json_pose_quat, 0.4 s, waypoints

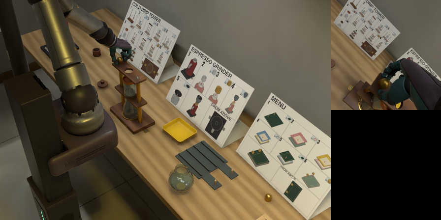R 417 357 287, -1 -1 -100, 98 19 -1, 31, tips 15 24 124, 24 70 125, 6 70 125, -10 40 66, -21 39 60. Base. Camera -359 -1050 1377, 44 61 -65, 81 -59 0
{"arm": {"position": [0.417, 0.357, 0.287], "rotation": [0.001, 0.637, 0.771, -0.007], "gripper": 0.031, "thumb": [0.015, 0.024, 0.124], "index": [0.024, 0.070, 0.125], "middle": [0.006, 0.070, 0.125], "ring": [-0.010, 0.040, 0.066], "little": [-0.021, 0.039, 0.060]}, "base": [0.000, 0.000, 0.000]}

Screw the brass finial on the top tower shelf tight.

{"arm": {"position": [0.417, 0.359, 0.288], "rotation": [0.002, 0.381, 0.925, 0.001]}}
